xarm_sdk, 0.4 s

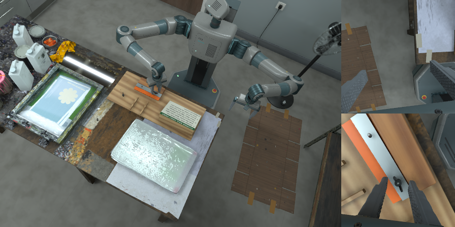R 545 -202 57, 0 0 -100, -75 67 0, 42. L 523 380 186, 0 0 -100, 0 -100 0, 128. Base. Camera 1447 122 1579, -46 -9 -88, -39 91 11
right.set_servo_cartesian([544.6, -201.6, 56.6, 180.0, 0.0, -131.7])
right.set_gripper_position(280)
left.set_servo_cartesian([522.9, 379.6, 186.2, 180.0, 0.1, 0.0])
left.set_gripper_position(850)
base.move(0.0, 0.0, 0.0)

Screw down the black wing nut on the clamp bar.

right.set_servo_cartesian([545.0, -201.9, 55.7, 179.9, -0.1, -131.8])
right.set_gripper_position(2)
left.set_servo_cartesian([522.9, 379.5, 186.2, 179.9, 0.1, 0.0])
base.move(0.1, 0.0, 0.0)
